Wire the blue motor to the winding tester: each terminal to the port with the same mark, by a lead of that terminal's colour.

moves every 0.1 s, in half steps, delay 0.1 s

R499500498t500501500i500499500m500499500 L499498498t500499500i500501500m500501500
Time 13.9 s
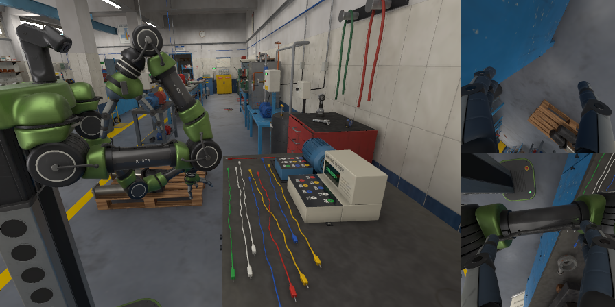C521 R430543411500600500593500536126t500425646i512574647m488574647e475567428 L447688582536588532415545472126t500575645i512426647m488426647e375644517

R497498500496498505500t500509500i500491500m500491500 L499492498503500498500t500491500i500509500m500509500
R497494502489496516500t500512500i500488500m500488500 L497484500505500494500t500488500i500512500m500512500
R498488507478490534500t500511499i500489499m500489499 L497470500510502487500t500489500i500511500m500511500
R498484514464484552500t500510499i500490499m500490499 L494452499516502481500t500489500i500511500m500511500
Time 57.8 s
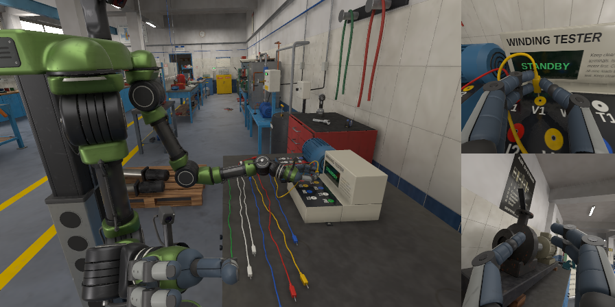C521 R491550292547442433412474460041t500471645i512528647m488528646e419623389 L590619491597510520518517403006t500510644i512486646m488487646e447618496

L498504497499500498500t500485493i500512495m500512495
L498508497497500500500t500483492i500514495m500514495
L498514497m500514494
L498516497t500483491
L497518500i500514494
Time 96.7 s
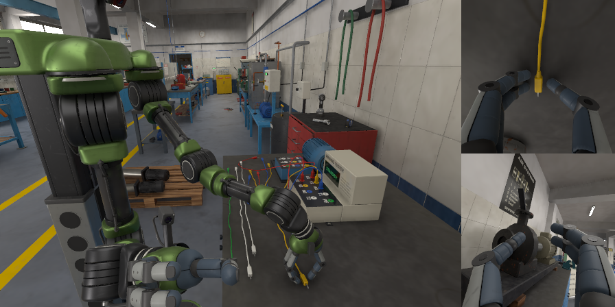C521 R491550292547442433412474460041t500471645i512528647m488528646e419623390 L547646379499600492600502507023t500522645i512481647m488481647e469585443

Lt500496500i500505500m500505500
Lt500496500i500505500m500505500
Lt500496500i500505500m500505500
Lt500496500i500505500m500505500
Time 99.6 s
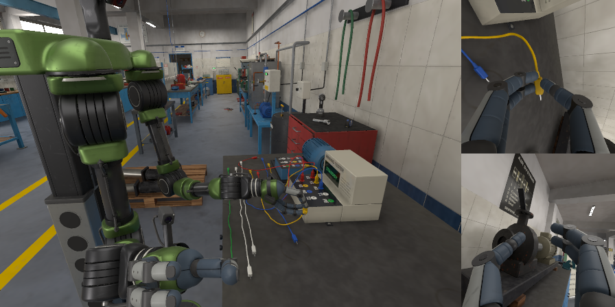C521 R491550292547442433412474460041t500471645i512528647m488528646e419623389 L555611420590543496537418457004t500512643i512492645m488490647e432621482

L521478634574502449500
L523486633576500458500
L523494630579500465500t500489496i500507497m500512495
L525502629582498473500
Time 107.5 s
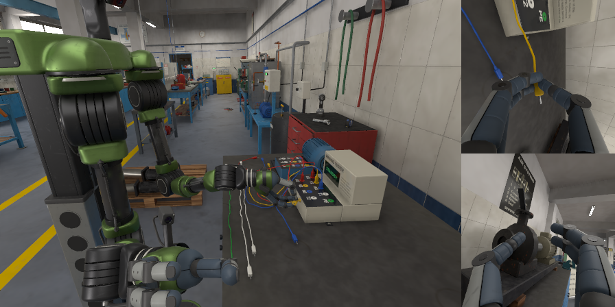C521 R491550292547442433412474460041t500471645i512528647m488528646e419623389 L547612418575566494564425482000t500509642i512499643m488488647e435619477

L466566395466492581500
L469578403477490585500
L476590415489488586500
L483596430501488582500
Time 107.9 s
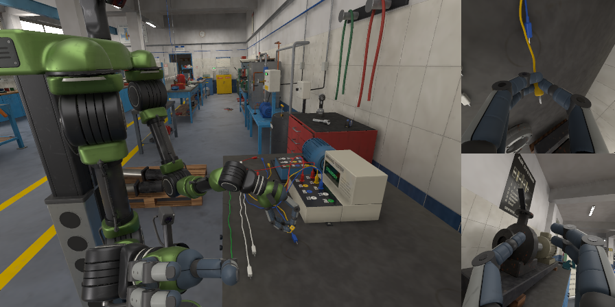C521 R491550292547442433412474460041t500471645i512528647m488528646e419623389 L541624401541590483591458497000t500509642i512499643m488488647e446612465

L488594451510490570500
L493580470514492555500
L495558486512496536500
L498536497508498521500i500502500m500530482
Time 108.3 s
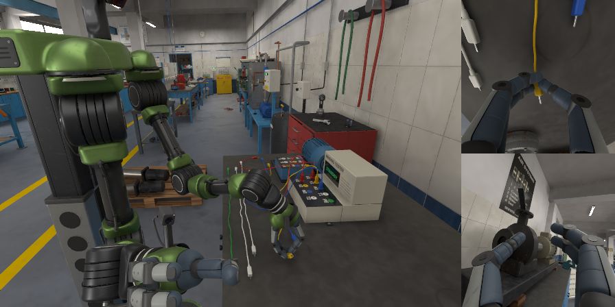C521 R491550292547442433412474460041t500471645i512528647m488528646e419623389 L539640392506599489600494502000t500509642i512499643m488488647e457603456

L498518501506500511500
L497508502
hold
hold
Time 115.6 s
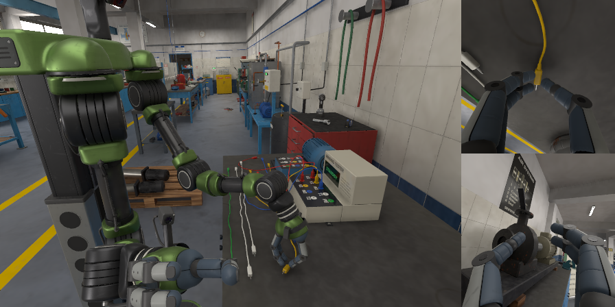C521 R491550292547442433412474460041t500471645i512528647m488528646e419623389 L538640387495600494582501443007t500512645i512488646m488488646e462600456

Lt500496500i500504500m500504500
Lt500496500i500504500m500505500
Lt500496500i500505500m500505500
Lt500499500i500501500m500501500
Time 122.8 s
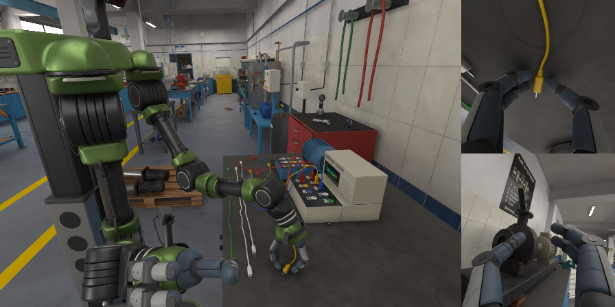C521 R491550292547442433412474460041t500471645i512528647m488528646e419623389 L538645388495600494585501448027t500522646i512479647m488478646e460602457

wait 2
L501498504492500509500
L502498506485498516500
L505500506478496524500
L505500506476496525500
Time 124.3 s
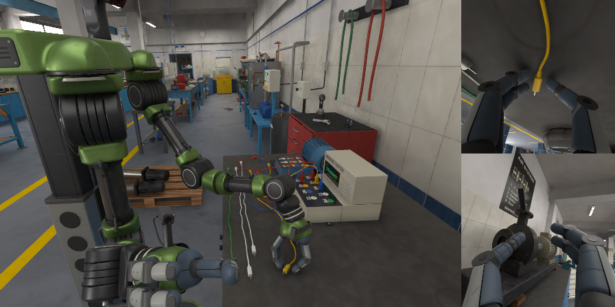C521 R491550292547442433412474460041t500471645i512528647m488528646e419623389 L538645388481596480586507449021t500519646i512481647m488481647e465600459

Lt500495500i500506500m500505500
Lt500495500m500505500
L498504501t500495500i500506500m500505500
Lt500495500i500506500m500505500
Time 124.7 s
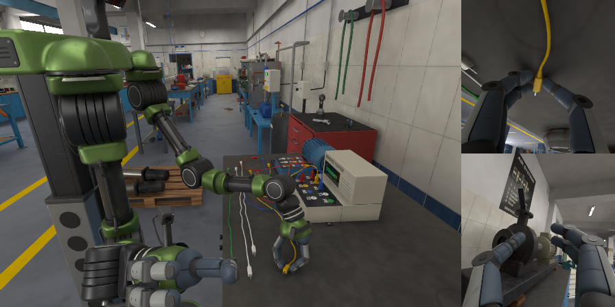C521 R491550292547442433412474460041t500471645i512528647m488528646e419623389 L538645388481596480586507449012t500514646i512484647m488486647e465600459

Lt500501500i500506500m500500499
Li500506499m500500499
Lt500501499i500507499
hold
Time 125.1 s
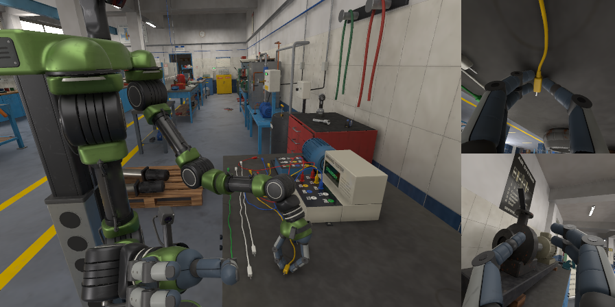C521 R491550292547442433412474460041t500471645i512528647m488528646e419623389 L538645388481596480586507449011t500515646i512487647m488486647e465600459

Lt500495498i500503499m500503499
Lt500487495i500508497m500509497
Lt500480491i500514494m500514494
Lt500480490i500517492m500515493
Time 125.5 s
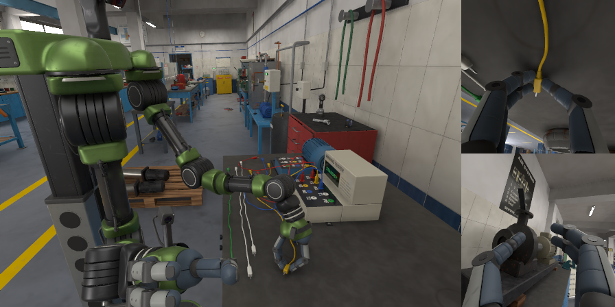C521 R491550292547442433412474460041t500471645i512528647m488528646e419623389 L538645388481596480586507449007t500512644i512488646m488487646e465600459

Lt500482491
Li500517493m500515494
L498500501499500498500
L497490502496498491500
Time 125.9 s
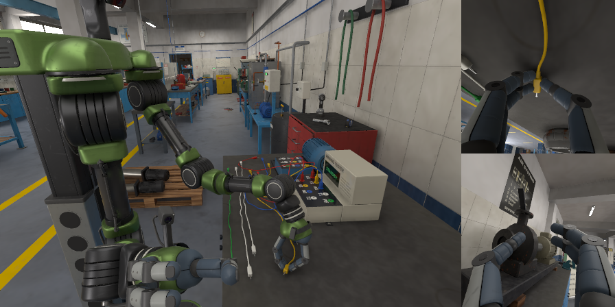C521 R491550292547442433412474460041t500471645i512528647m488528646e419623389 L538645388481596480586507449006t500511644i512488646m488487646e465600459

L498472504490494480500
L497442512484490459500t500485493i500515494m500513495
L496414525482486439500t500488495i500512495m500511496
L496400541483484425500
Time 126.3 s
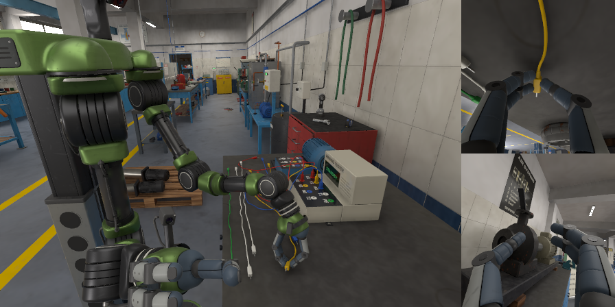C521 R491550292547442433412474460041t500471645i512528647m488528646e419623389 L539641389494597475588493452007t500511644i512488646m488487646e461604462

L501398554489484416500t500486494i500514494m500512495
L509406568498484414500t500484492i500515493m500514494
L517416582505484414500t500482491i500517492m500516493
L523426598512486416500
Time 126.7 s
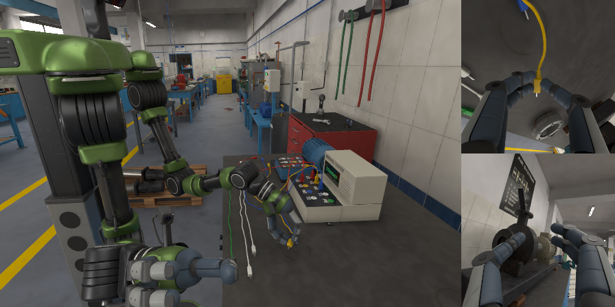C521 R491550292547442433412474460041t500471645i512528647m488528646e419623389 L541624399544586472577449462006t500511644i512488646m488487646e442616473

L528434607520486417500i500517493
L529442618527486420500t500483492
L531448624535486424500
L532458629541488429500
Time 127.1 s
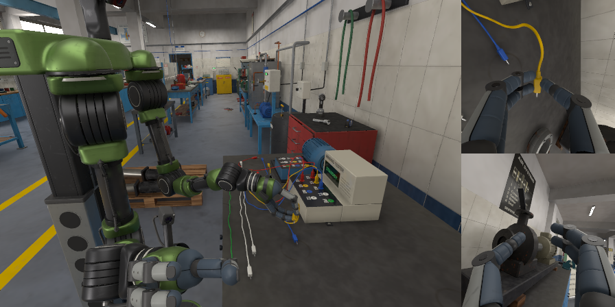C521 R491550292547442433412474460041t500471645i512528647m488528646e419623389 L547614416578561486552425458006t500511644i512488646m488487646e431621483

L532464629548490434500
L527474620550492443500
L525478609550494450500
L525484604552496456500
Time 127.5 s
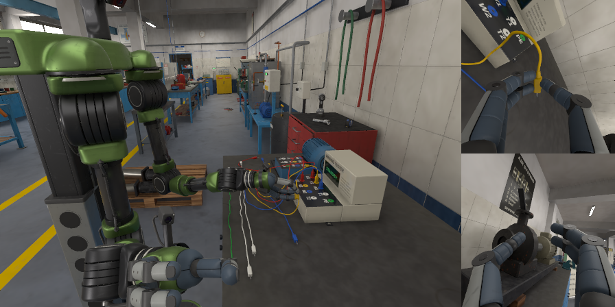C521 R491550292547442433412474460041t500471645i512528647m488528646e419623389 L553608436594534503528425440006t500511644i512488646m488488646e424623490

L530492610558496461500t500489496i500512495m500511496
L533500618568496467500
L535506614566496475500
L535514604564496485500t500488495
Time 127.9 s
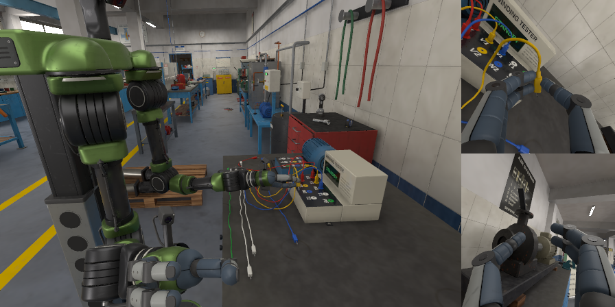C521 R491550292547442433412474460041t500471645i512528647m488528646e419623389 L557607452598514511517441421007t500512645i512488646m488488646e422623493

L537520595560496493500
L547530605564496499500
L560538620569496505500
L566546618564496512500
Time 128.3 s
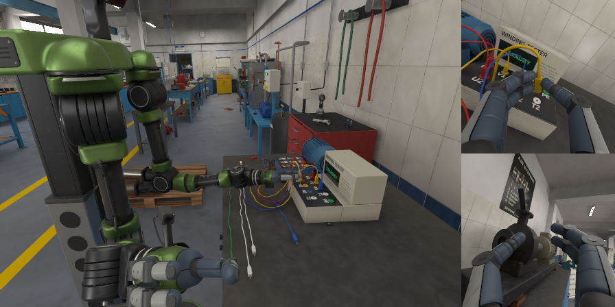C521 R491550292547442433412474460041t500471645i512528647m488528646e419623389 L566611470599504516517476405007t500512645i512488646m488488646e423623494

L565552599552496516500t500487494i500513494m500511495
L552546569534496515500t500485493i500514494m500513495
L536536541520498513500t500483492i500516493m500514494
L520520520t500482491m500515493
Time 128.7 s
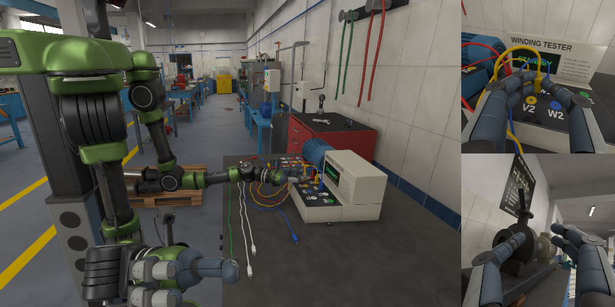C521 R491550292547442433412474460041t500471645i512528647m488528646e419623389 L574618482598506519519499402007t500512645i512488646m488488646e430622495

Lt500485493i500512495m500510496
Lt500487494i500511496
L500500503
Lm500510496
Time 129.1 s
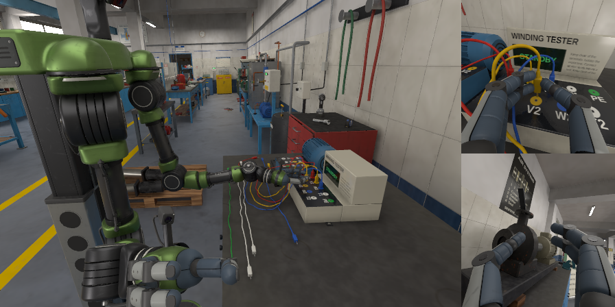C521 R491550292547442433412474460041t500471645i512528647m488528646e419623389 L576620484598509520519502402007t500512644i512488646m488488646e432622495

hold
hold
L497502502506500501500
L497508502510502500500t500484492i500514494m500512495
L497512502t500483492i500515494m500513495
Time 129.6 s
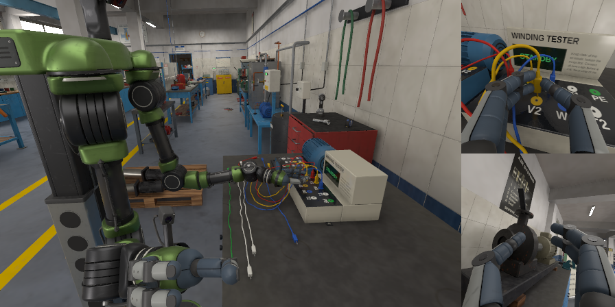C521 R491550292547442433412474460041t500471645i512528647m488528646e419623389 L576620484598508520519504402007t500512644i512488646m488488646e432622495

L497516502
L497518500
L497516500
L497512500
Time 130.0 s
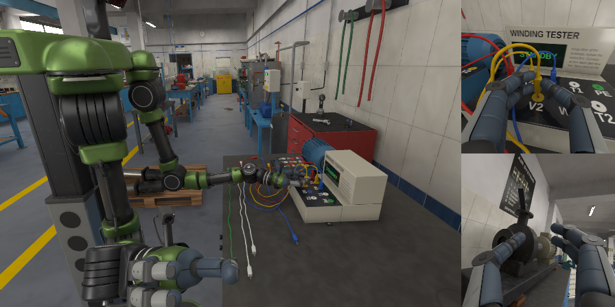C521 R491550292547442433412474460041t500471645i512528647m488528646e419623389 L576623484598508519519506402006t500511644i512488646m488487646e432622495

Lt500482491i500516493m500515494
Lt500480490i500518492m500517493
Lt500478488i500520491m500519492
Lt500477487i500521490m500520491
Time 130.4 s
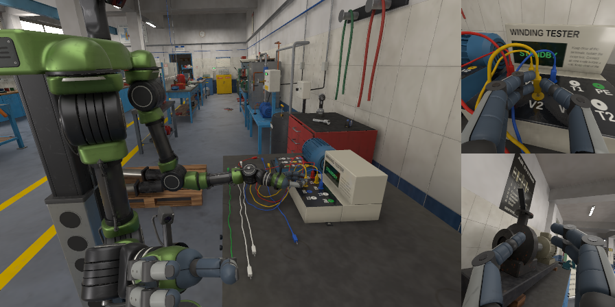C521 R491550292547442433412474460041t500471645i512528647m488528646e419623389 L576623484598507519519506402005t500510644i512488646m488488646e432622495

hold
L498506501
L498514501500500503500
L498524501501500504500
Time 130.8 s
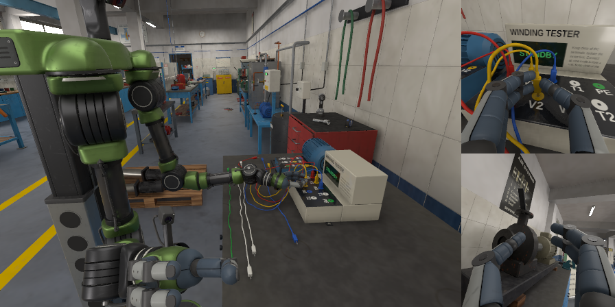C521 R491550292547442433412474460041t500471645i512528647m488528646e419623389 L576623484598507519519506402005t500510644i512488646m488487646e432622495

L500530500499500506500
L500532500500500507500
L498534501
L498536501
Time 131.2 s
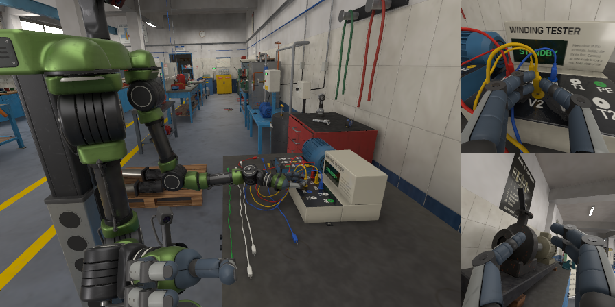C521 R490550292547442433412475460041t500471645i512528647m488528646e419623389 L576625484598508520519507402005t500510643i512488647m488487646e433621495

hold
L500532500
L498522501497500502500
L498510501497500500500
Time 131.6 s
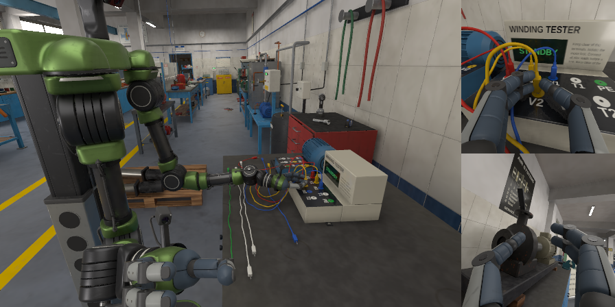C521 R490550292547442433412475460041t500471645i512528647m488528646e419623389 L576625484598508520519508402005t500510643i512487647m488487646e433621495

L498506501
L498502501
hold
hold
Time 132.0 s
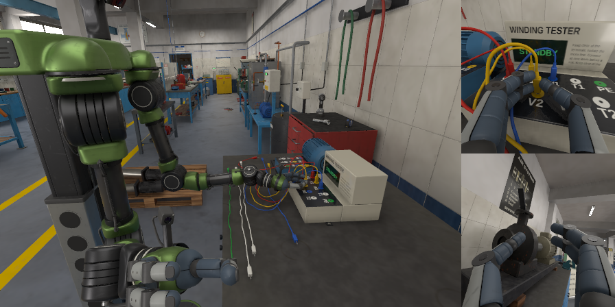C521 R491550292547442433412474460041t500471645i512528647m488528646e419623389 L576625484598507520519507402005t500510643i512488647m488487646e432622495

hold
hold
L498500501496500505500t500473483i500526487m500524487
L500500503497500510500t500472482i500527486m500525487
L500508503497500510500t500471482
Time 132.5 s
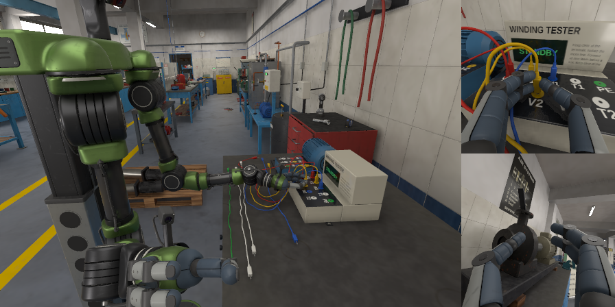C521 R491550292547442433412474460041t500471645i512528647m488528646e419623389 L576625484598509520519507402005t500510643i512488646m488487646e432622495

L500520503499500508500
L500528503499500508500
L500536503
L500540503
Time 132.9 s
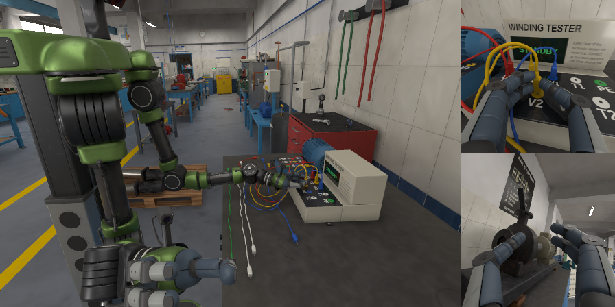C521 R490550292547442433412475460041t500471645i512528647m488528646e419623389 L576625484597511520519507402005t500509643i512488646m488487646e433621495

L501542502
hold
L501540502
L498526501496502505500
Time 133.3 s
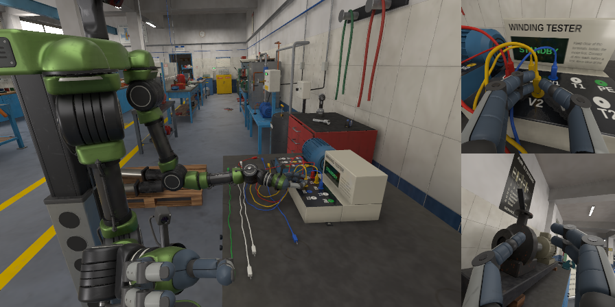C521 R490550292547442433412475460041t500471645i512528647m488528646e419623389 L576625484597511520519507402005t500509643i512487647m488487646e434621495

L497514502497502502500
L497506502
L498502501
hold
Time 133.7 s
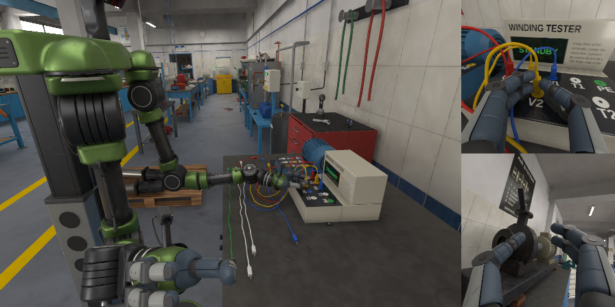C521 R491550292547442433412474460041t500471645i512528647m488528646e419623389 L576625484598511519519507402005t500509643i512488646m488487646e433622495

hold
hold
hold
L496502501500500493500t500467477i500531482m500530483
L494504502502500486500t500466476i500532482m500531482
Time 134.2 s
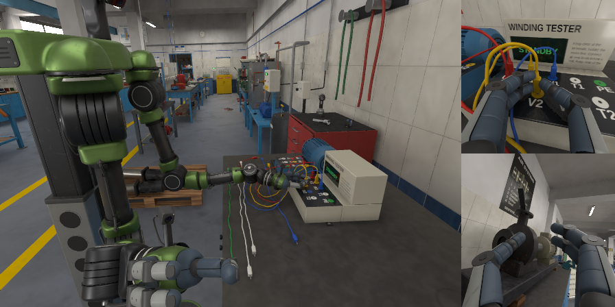C521 R491550292547442433412474460041t500471645i512528647m488528646e419623389 L576625484598511519518507402004t500509643i512488646m488487646e433622495

L494516502
L496528501
L497536502500500500500
L497544502499500506500i500532481
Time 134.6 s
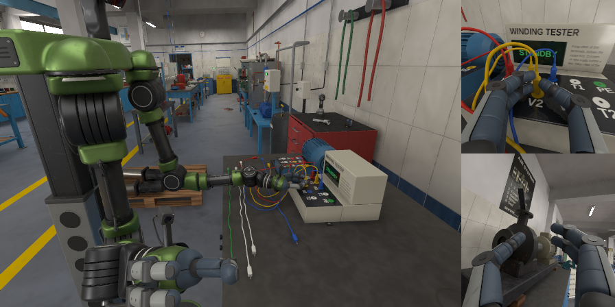C521 R490550292547442433412475460041t500471645i512528647m488528646e419623389 L576625484598504519519507402004t500509643i512488646m488487646e432621495

L498548501
L498550501
L497546502
L497542502498500507500
